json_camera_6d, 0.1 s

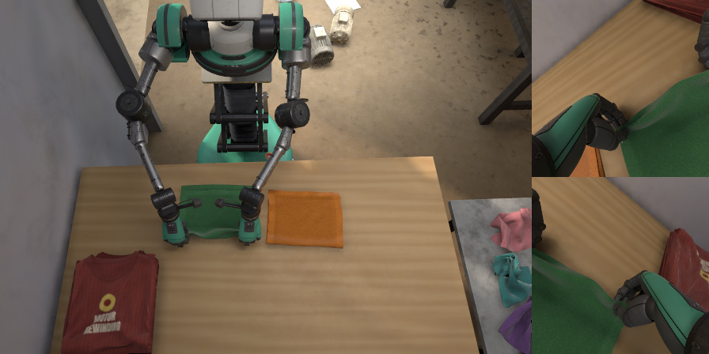R -288 203 1371, 7 18 98, 5 98 -18, 2, tips 16 43 122, 21 60 125, 4 59 124, -13 56 122, -28 58 109. L -80 199 1376, -10 16 98, 1 -99 17, 4, tips 17 -40 123, 21 -59 125, 4 -59 124, -12 -55 122, -27 -57 109. Base. Camera 2176, 0 -40 -92
{"right": {"position": [-0.288, 0.203, 1.371], "rotation": [0.996, -0.065, -0.063, 0.052, 0.982, -0.179], "gripper": 0.002, "thumb": [0.016, 0.043, 0.122], "index": [0.021, 0.060, 0.125], "middle": [0.004, 0.059, 0.124], "ring": [-0.013, 0.056, 0.122], "little": [-0.028, 0.058, 0.109]}, "left": {"position": [-0.080, 0.199, 1.376], "rotation": [-0.995, -0.024, -0.098, 0.007, -0.986, 0.166], "gripper": 0.004, "thumb": [0.017, -0.040, 0.123], "index": [0.021, -0.059, 0.125], "middle": [0.004, -0.059, 0.124], "ring": [-0.012, -0.055, 0.122], "little": [-0.027, -0.057, 0.109]}, "base": [0.000, 0.000, 0.000]}

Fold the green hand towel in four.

{"right": {"position": [-0.288, 0.205, 1.372], "rotation": [0.996, -0.064, -0.063, 0.052, 0.983, -0.178], "gripper": 0.000, "thumb": [0.016, 0.052, 0.119], "index": [0.021, 0.052, 0.122], "middle": [0.004, 0.057, 0.123], "ring": [-0.013, 0.057, 0.122], "little": [-0.027, 0.058, 0.109]}, "left": {"position": [-0.080, 0.200, 1.377], "rotation": [-0.995, -0.024, -0.098, 0.007, -0.986, 0.164], "gripper": 0.000, "thumb": [0.016, -0.053, 0.118], "index": [0.021, -0.051, 0.122], "middle": [0.004, -0.056, 0.123], "ring": [-0.012, -0.055, 0.122], "little": [-0.027, -0.057, 0.109]}, "base": [0.000, 0.000, 0.000]}
